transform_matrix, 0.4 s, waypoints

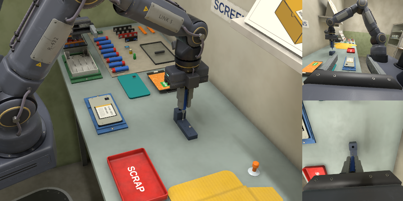R 498 -320 87, 0 -1 -100, 98 -21 0, 12. L 371 100 163, -21 -98 0, -98 21 0, 94. Base. Camera -14 -908 640, 46 68 -58, 83 -55 1
right matrix: 0.207 0.978 0.000 0.498 0.978 -0.207 -0.006 -0.320 -0.006 0.002 -1.000 0.087; gripper: 0.012
left matrix: -0.003 -0.979 -0.206 0.371 0.003 0.206 -0.979 0.100 1.000 -0.004 0.002 0.163; gripper: 0.094
base: 0.000 0.000 0.000

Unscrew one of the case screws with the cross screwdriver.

right matrix: 0.201 0.980 -0.003 0.499 0.980 -0.201 0.000 -0.319 0.000 -0.003 -1.000 0.079; gripper: 0.000
left matrix: -0.001 -0.980 -0.201 0.371 0.003 0.201 -0.980 0.100 1.000 -0.002 0.003 0.164
